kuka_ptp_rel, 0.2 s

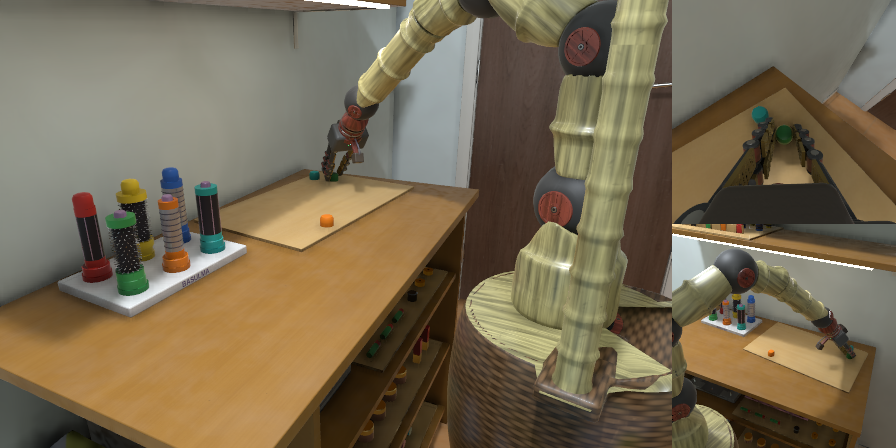R joints 19 0 54 74 -37 13 44, 716 -281 40, 57 -35 -75, -51 -86 1, 30. Torso joints 20. Camera -101 790 390, 57 -74 -36, -80 -60 -1

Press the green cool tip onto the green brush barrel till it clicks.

GRIP(16.5)
